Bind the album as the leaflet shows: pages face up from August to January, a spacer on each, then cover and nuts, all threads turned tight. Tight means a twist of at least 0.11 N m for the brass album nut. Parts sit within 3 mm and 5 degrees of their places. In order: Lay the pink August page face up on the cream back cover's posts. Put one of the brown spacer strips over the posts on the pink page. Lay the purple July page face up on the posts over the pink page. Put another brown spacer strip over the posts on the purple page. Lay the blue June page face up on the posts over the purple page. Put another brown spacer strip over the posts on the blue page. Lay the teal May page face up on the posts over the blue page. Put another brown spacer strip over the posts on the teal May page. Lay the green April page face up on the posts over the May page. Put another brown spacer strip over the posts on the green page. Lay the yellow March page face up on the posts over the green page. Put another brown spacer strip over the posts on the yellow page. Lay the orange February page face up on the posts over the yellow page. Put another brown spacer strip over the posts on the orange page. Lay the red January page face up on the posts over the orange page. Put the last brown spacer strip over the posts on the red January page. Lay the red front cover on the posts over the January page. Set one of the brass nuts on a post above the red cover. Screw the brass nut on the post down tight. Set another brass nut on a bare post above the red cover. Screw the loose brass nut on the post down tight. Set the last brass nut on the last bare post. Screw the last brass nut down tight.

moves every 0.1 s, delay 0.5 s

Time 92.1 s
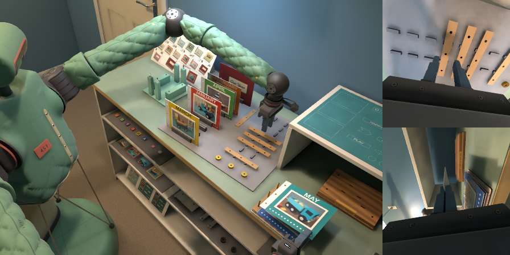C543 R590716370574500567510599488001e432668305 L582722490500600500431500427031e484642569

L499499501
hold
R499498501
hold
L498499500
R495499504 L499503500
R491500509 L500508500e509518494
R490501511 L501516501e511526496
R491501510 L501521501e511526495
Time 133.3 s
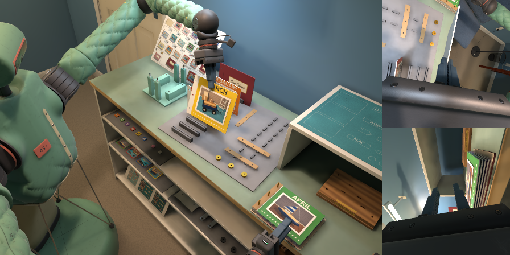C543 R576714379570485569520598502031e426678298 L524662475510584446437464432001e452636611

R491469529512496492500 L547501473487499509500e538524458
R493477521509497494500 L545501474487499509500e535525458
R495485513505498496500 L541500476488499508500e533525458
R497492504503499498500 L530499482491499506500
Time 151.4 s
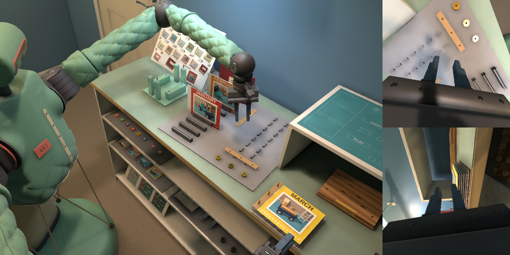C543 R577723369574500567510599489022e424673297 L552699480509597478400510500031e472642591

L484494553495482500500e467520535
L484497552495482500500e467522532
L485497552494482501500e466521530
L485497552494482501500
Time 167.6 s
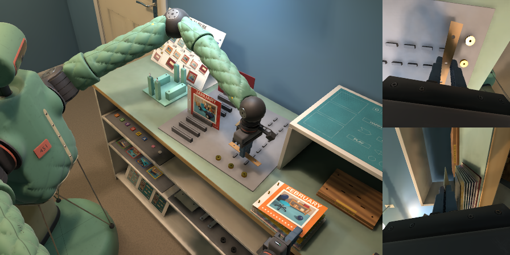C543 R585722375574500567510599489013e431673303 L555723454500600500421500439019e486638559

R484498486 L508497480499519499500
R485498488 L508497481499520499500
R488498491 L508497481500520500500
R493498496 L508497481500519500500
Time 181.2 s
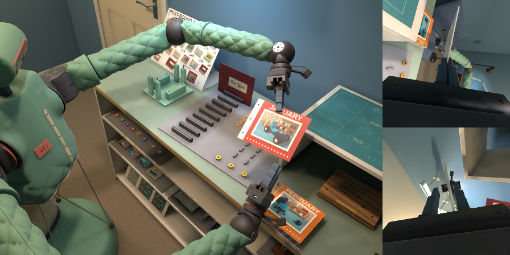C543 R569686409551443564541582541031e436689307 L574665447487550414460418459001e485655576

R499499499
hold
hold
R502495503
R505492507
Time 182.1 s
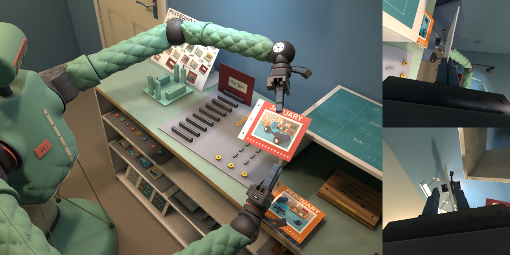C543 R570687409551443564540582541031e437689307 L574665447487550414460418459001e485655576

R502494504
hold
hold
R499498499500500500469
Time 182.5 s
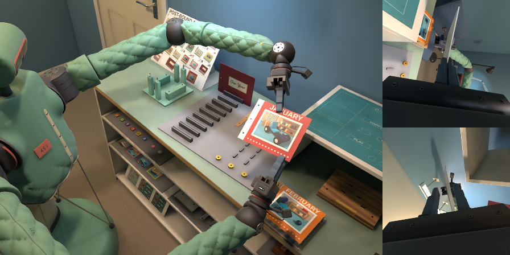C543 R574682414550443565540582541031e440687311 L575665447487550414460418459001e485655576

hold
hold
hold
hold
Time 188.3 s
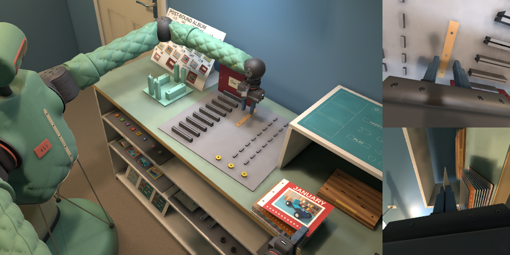C543 R587716373575500566511599489001e432669304 L567726522500600500426500567031e470666605

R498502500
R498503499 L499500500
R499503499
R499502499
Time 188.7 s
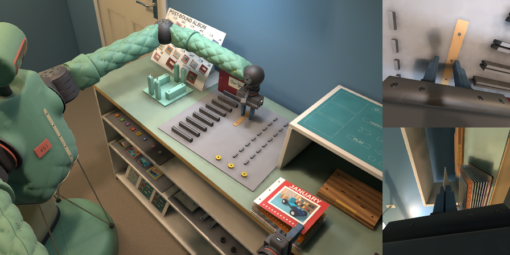C543 R585717375575500566510599488001e430670303 L567734522500600500426500567031e470669605

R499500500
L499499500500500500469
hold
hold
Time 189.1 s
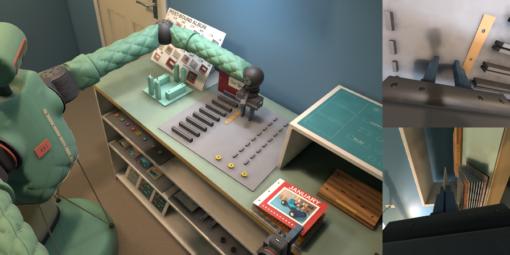C543 R585719375575500566511599488001e431671303 L567735522500600500426500567031e470670605

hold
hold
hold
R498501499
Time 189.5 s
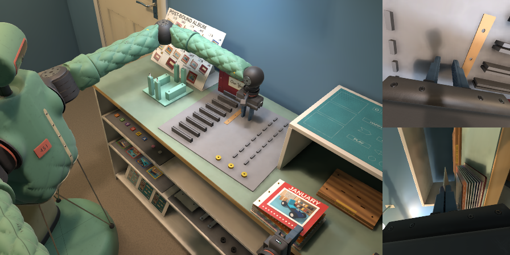C543 R585720375575500566511599488001e431672303 L567735522500600500426500567014e470670605

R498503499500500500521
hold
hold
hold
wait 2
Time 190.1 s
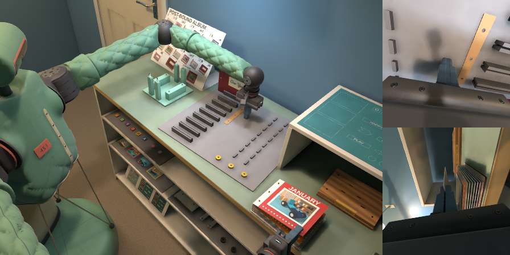C543 R585720375575500566511599488001e431672303 L567735522500600500426500567000e470670605

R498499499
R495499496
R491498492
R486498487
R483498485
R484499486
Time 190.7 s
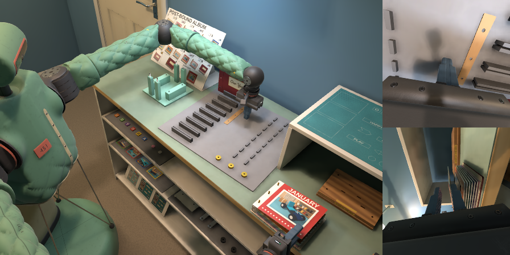C543 R585721375575500566510599488022e431672303 L567735522500600500426500567000e470670605

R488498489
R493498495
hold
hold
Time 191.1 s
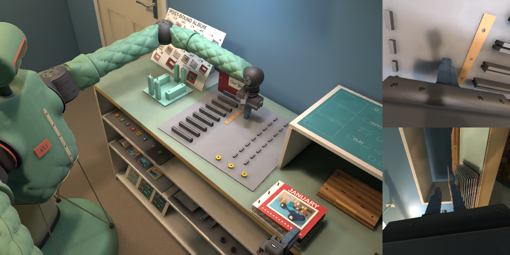C543 R581721371575500566510599488022e428672300 L567735522500600500426500567000e470670605

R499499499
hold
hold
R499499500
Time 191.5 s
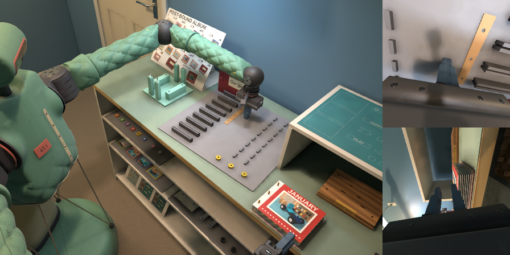C543 R577721368575500566510599488022e424671297 L567735522500600500426500567000e470670605

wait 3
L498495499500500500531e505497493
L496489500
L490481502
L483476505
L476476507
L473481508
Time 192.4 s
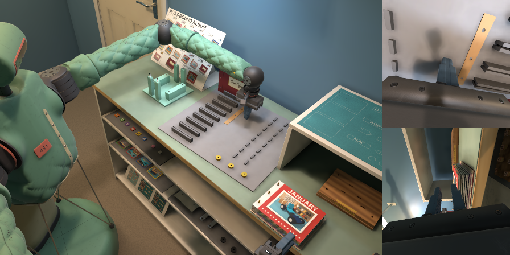C543 R577721368575500566510599488022e424671297 L567735522500600500426500567000e470670605

L479487506
L487492503500499500500
R500500499 L493496501
hold
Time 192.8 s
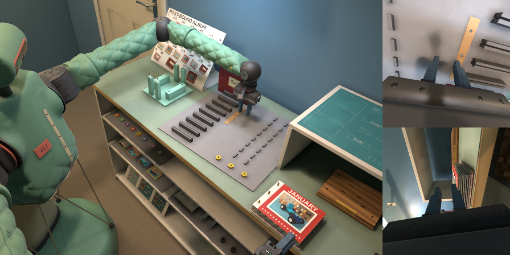C543 R577721368575500566510599488022e423671297 L562728524500600500426500567031e468667607

hold
hold
L499502499
L499508499
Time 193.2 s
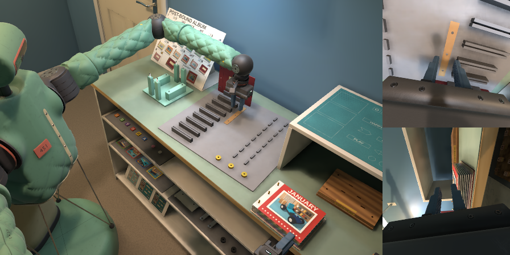C543 R577721368575500566510599488022e423671297 L555724526501600500425501567031e462667613

L499517499
L500522500e508507494
L500520500e507504494
L499513500500501500500e507504494
L498506499
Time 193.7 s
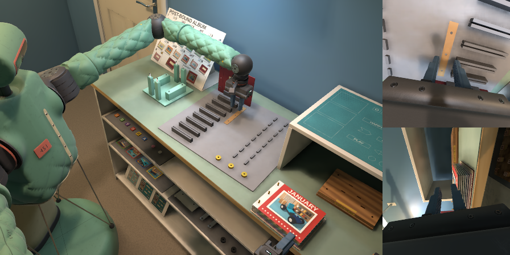C543 R578721368575500566510599488022e424671297 L555724526500600500425500566031e462667614

L499502499500500500500
L499501499
hold
L499500500
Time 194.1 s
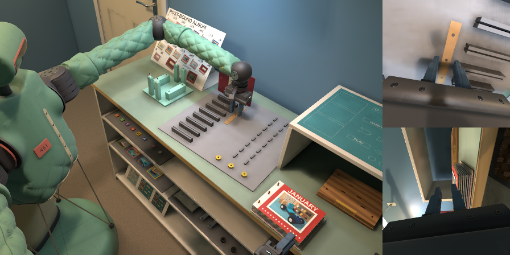C543 R578721368575500566510599488022e424671297 L555733526500600500425500566031e462669614

L499500500500500500469
hold
hold
hold
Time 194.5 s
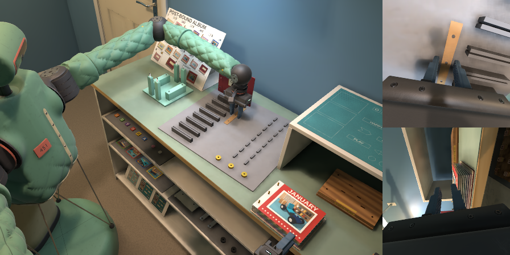C543 R577721368575500566510599488022e424671297 L555735526500600500426500567031e463670614

hold
hold
L499494499
L499486498
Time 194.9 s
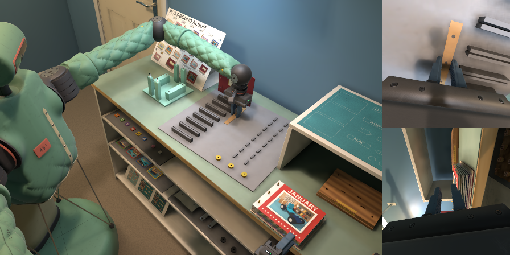C543 R577721368575500566510599488022e424671297 L555735526500600500426500567019e463670614

L500475490
L500470480
L502477464501501500500
L503488452500502500500e529491465
L504495445e531491460
L504496445500501499500
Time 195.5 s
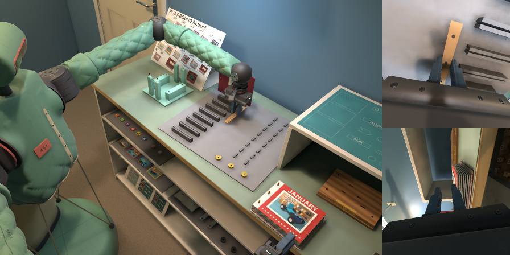C543 R578721368575500566510599488022e424671297 L555732526500600500426500567019e463669613

L504496445500501499500
L504495445500502500500
L504495446e528497454
L504496445e526497453
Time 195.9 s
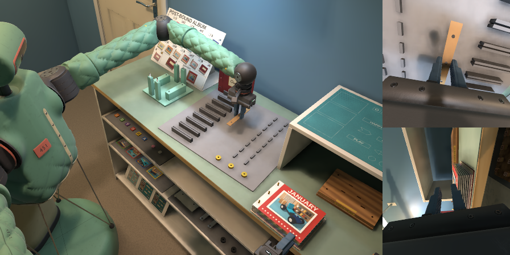C543 R578721368575500566510599488022e424671297 L556725510500600500427500568019e469665605

L504496445500501499500e525498451
L504496446500502499500e523501451
L504496446e522502449
L504496447499501500500e521504448
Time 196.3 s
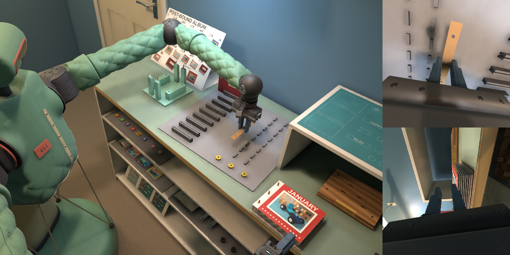C543 R578721368575500566510599488022e424671297 L558723487500600500428499570019e479662590

L505496447499502500500e519503446
L506496448
L510496446500502499500
L514495448
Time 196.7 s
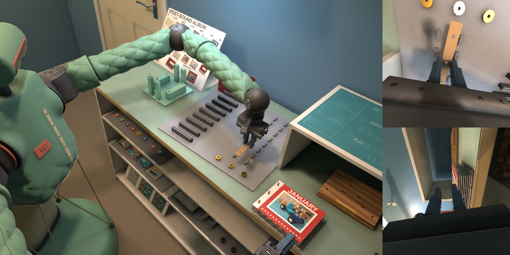C543 R577721368575500566510599488022e424671297 L560722464500600501429500571019e488659572

L517496450
L519497453499501499500
L519497454
L517498460500501499500
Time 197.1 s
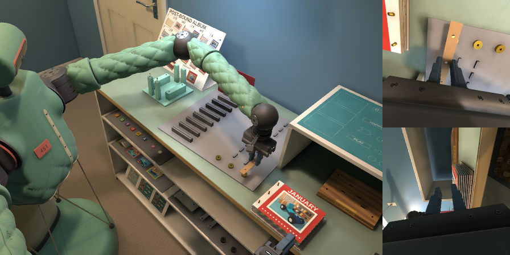C543 R577721368575500566510599488022e423671297 L562721441500600500431500572019e494659552

L512501471
L506503485500501499500
L503502496
hold
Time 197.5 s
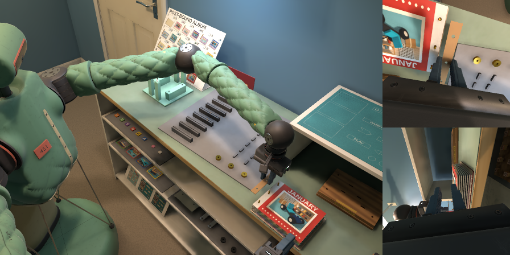C543 R578721368575500566510599488022e423671297 L569721419500600500432500573019e498660528

hold
hold
hold
hold
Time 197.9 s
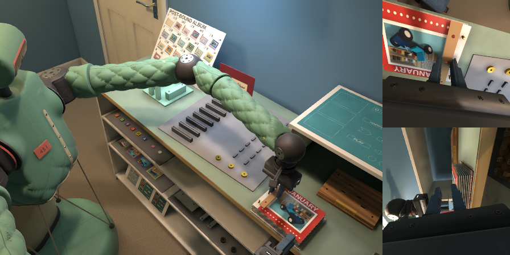C543 R577721368575500566510599488022e423671297 L574722408500600500433500574019e499663512

L499498502
L499498503
L499498503
hold
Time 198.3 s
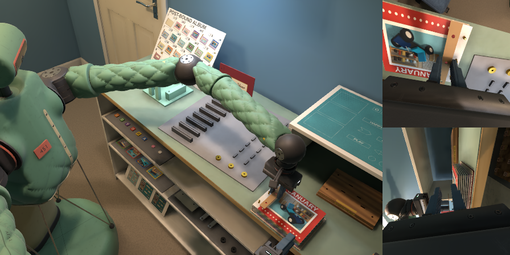C543 R577721368575500566510599488022e423671297 L574722408500600500433500574019e499663512

hold
L497499504e501505492
L495500506e501505496
L492500509e501504501
L490500509
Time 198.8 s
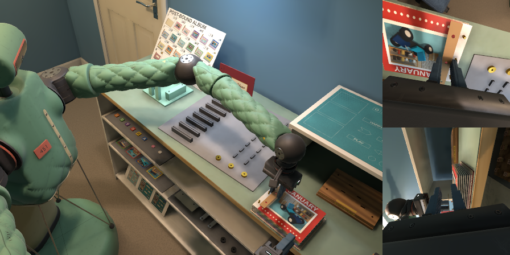C543 R577721368575500566510599488022e423671297 L574722409500600500433500574019e499663512

L492500509
L493501507
L496501505
L498501503
L499501501
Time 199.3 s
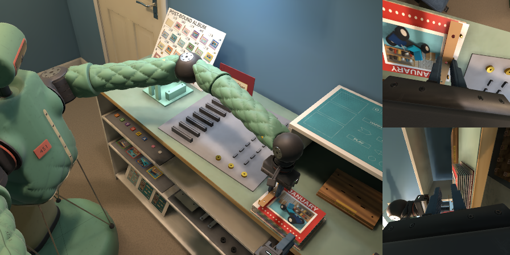C543 R577721368575500566510599488022e423671297 L572722410501600500433500574019e499662515

L499502501
L499503501
L499504502
L499503502
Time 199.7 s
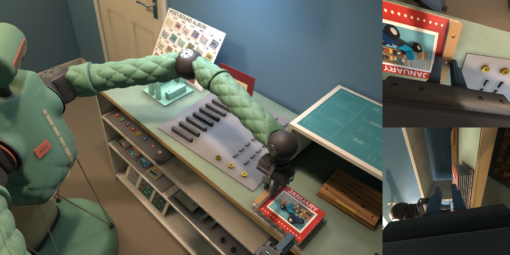C543 R577721368575500566510599488022e423671297 L570723413501600500433500574019e499661519

L499502501
L499501501
hold
hold
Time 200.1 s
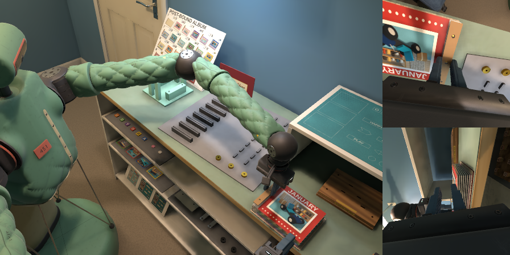C543 R577721368575500566510599488022e423671297 L570725413500600500433500574019e499662519

hold
L499499501
L499500501499500500512
hold
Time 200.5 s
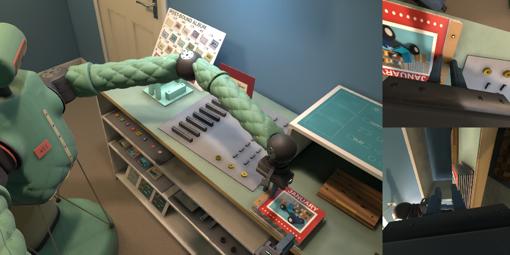C543 R577721368575500566510599488022e423671297 L570726413500600500433500574019e499663519

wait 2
L499497501
L499491501
L499484503500499500500
L497474512499496500500
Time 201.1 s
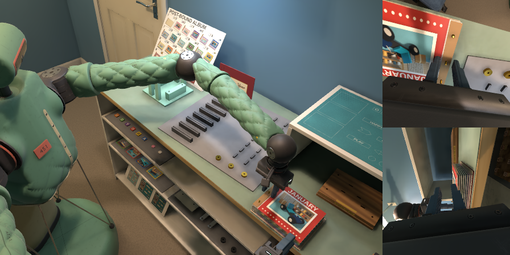C543 R577721368575500566510599488022e423671297 L570727413500600500433501574031e499663520

L495466523498493500500
L494463534497490500500
L493464542496488500500
L493467545496487500500
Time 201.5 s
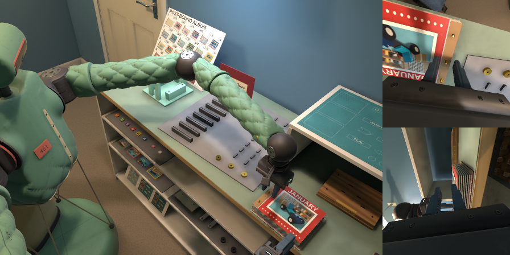C543 R577721368575500566510599488022e423671297 L570725413500600500433501574031e499663520

L493467545496486500500e491490538
L492469545495486501500e489491539
L492471548495485501500
L492479551495484500500
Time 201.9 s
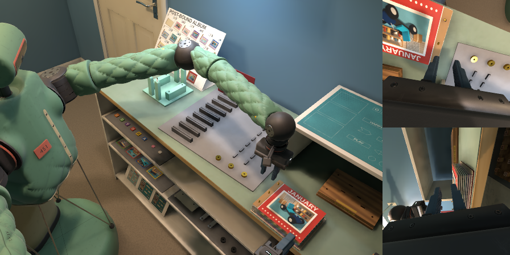C543 R577721368575500566511599488022e423671297 L568712424501600497425503566031e497657530

L491485554495484500500
L491492555495484501500
L491495555495483501500e482507544
L491496556495483500500e479507545
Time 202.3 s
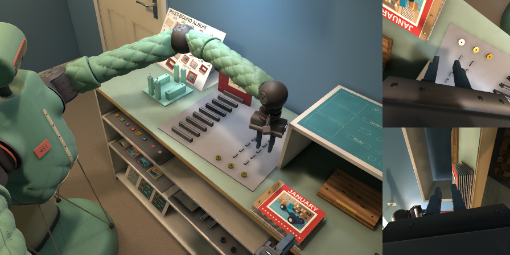C543 R577721368575500566510599488022e423671297 L566699442502599490413507549031e493651550

L491495555495483500500e478509543
L492496555495483500500e477510541
L492496556495483500500
L491496555495483501500
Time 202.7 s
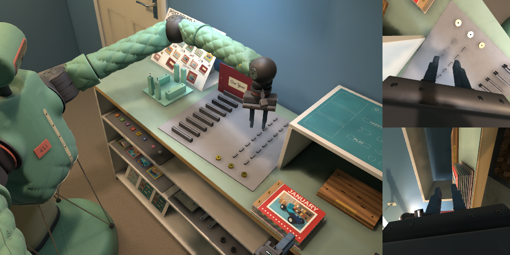C543 R577721368575500566510599488022e423671297 L563694464505599484404509527031e485650572

L491496556495483501500
L492496555495484500500
L492496555495483500500e472511532
L491496554495483500500e472510529
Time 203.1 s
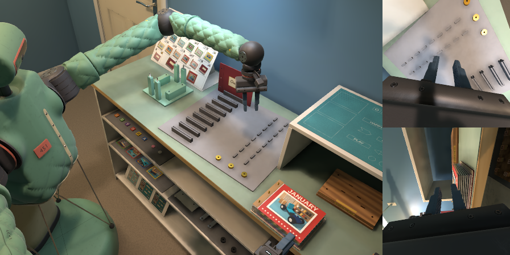C543 R577721368575500566510599488022e423671297 L560693487510597478401510501031e474653594

L491495555495483500500e471511528
L491495554495484500500
L492495555495483500500
L492495555495483500500
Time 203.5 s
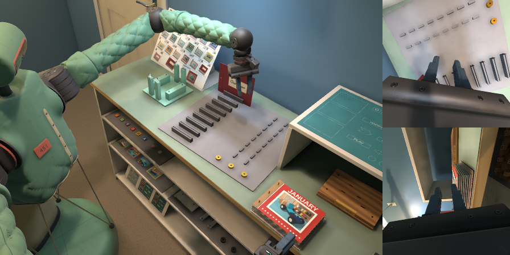C543 R577721368575500566510599488022e424671297 L558692511515595474403509477031e461658612

L492495554496483500500
L491496552496484500500
L492496547496485500500e478510514
L494497533497489500500e486504508
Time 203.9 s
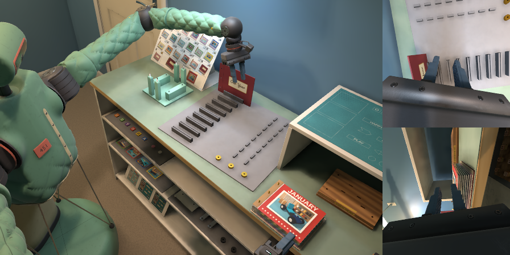C543 R577721368575500566510599488022e424671297 L555691534522593471412506453031e447663626

L496497520498493500500
L498498509
hold
hold
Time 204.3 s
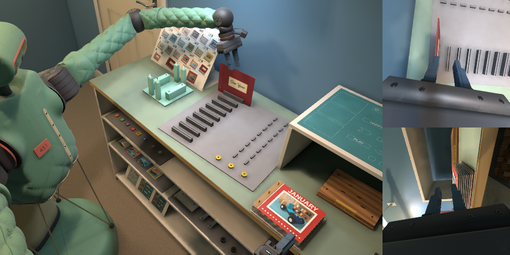C543 R577721368575500566510599488022e424671297 L552690557529591471426502433031e433670637

hold
hold
hold
hold
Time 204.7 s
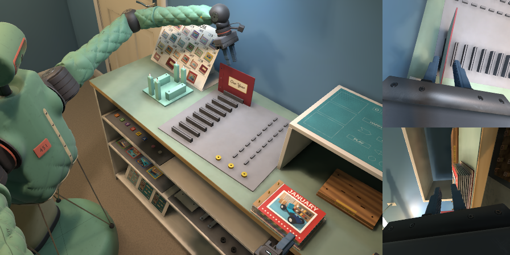C543 R577721368575500566510599488022e424671297 L552689565531590471432500427031e427672640

L498497497
hold
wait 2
L500503497
L503510495
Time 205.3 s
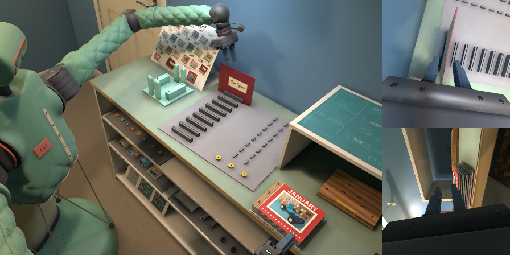C543 R578721368575500566510599488022e424671297 L552689565531590471432500427031e427672640

L506518493
L507522492
L506520493
L503513495
L501505497
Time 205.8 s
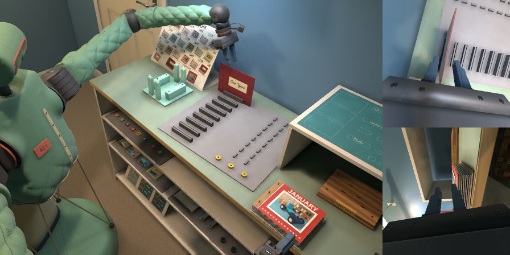C543 R577721368575500566510599488022e424671297 L552690564531590471432500427031e427672640

hold
hold
L499499499500500500469
hold
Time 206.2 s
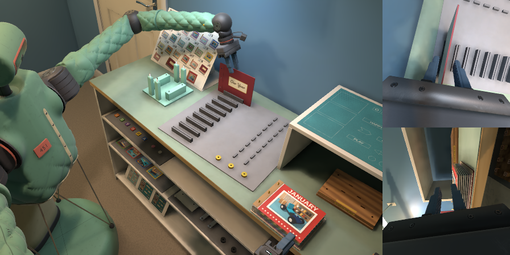C543 R578721368575500566510599488022e424671297 L555699561531591471432500427031e429673639

hold
hold
hold
hold
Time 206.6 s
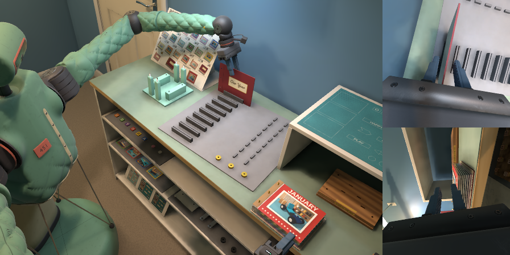C543 R577721368575500566510599488022e424671297 L555700561531590471432500427031e430674639

L498490499
L498481499
L499465499
L499453499e512483491
L499444499
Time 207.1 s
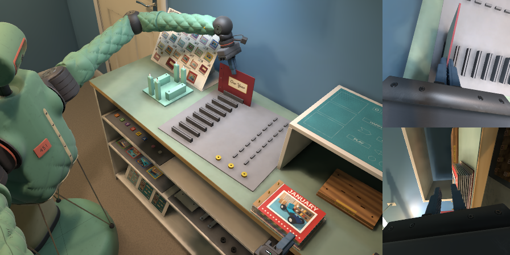C543 R578721368575500566510599488022e424671297 L555701560531590471432500427002e430674639

L498441498
L499439497
L500444492499500501500
L504460474495500504500e526478479
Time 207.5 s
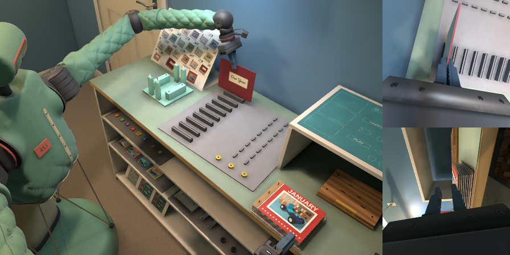C543 R578721368575500566510599488022e424671297 L555691561531590471432500427002e431672638

L507477454491500507500e531480475
L510492442490499508500e535484472
R499499500501500500509 L510497440489499508500e533489473
R497494504502499499500 L509498440488500508500e533492472
